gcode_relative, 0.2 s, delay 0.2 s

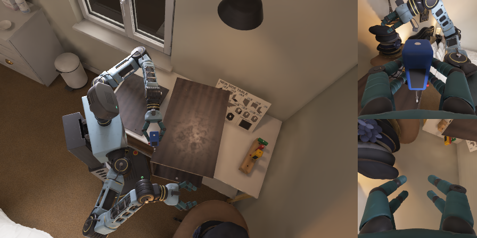R 331 -474 1420, 82 -29 -50, 34 94 0, 40, tips 18 -28 131, 19 28 131, -19 29 131, -19 -28 131. L 256 -174 1395, -24 -94 -26, -97 25 0, 34, tips 18 25 130, 19 -25 130, -19 -25 130, -19 25 130. Base. Camera 171 -523 2448, 20 36 -91, 95 -32 8

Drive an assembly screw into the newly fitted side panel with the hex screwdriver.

T1 G91 G1 X0.0 Y0.0 Z0.0 A0.0 B0.0 C0.0 S40.6
T2 G91 G1 X-0.2 Y-0.2 Z-2.8 A0.0 B0.0 C0.0 S19.6
